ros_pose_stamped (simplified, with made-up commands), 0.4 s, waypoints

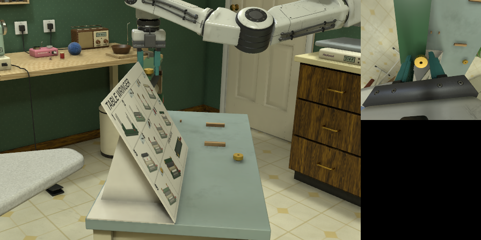R 855 313 224, 0 0 -100, -74 -67 0, 37. Base. Camera 76 1376 517, 50 -80 -32, -84 -53 2
pose: {position: {x: 0.8548, y: 0.3133, z: 0.2241}, orientation: {x: 0.914, y: -0.405, z: 0.001, w: 0.000}}
gripper: {position: 0.0373}
base: {forward: 0.0000, left: 0.0000, turn_left: 0.000}

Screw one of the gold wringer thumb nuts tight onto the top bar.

pose: {position: {x: 0.8544, y: 0.3136, z: 0.2239}, orientation: {x: 0.976, y: -0.219, z: 0.001, w: 0.000}}
base: {forward: 0.0000, left: -0.0001, turn_left: 0.000}
